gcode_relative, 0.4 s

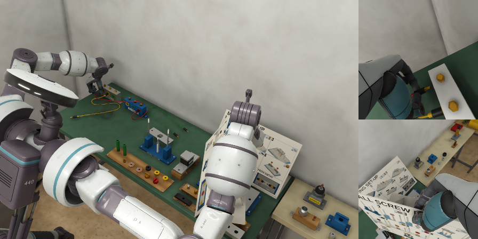R 517 -585 1285, 26 61 -75, 38 -78 -50, 0, tips 22 49 153, 31 65 153, 4 67 154. L 818 500 838, 0 -23 -97, 9 -97 23, 0, tips 24 -44 132, 28 -70 135, 9 -56 79. Base. Camera -432 -896 2150, 66 40 -63, 56 -83 6

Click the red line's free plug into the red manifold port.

T2 G91 G1 X9.0 Y-0.8 Z-0.1 A-0.5 B0.6 C2.0 S0.0
